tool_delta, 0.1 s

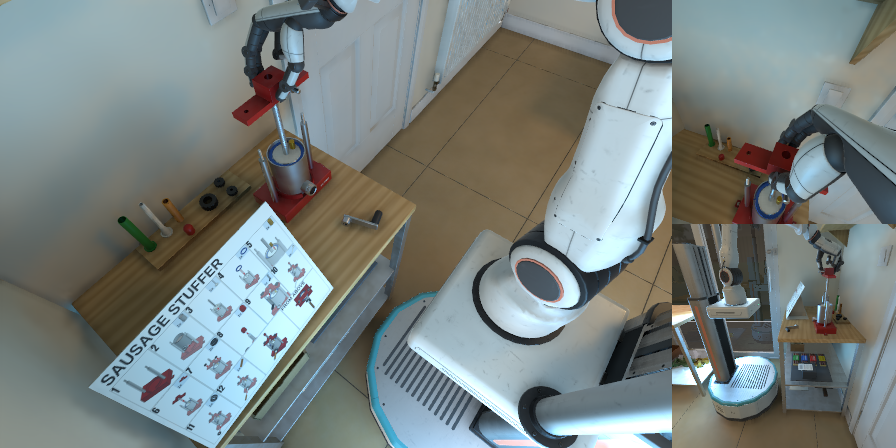R -161 479 628, -34 91 -25, -76 -10 65, 43, tips 22 35 176, 33 99 178, 9 99 178, -15 61 79, -31 60 72. Base. Camera 1614, -4 86 52, 100 5 0

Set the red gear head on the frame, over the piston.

R499500503500500500485t505551480i497473492m499474490r500501500l501500500 B500500500
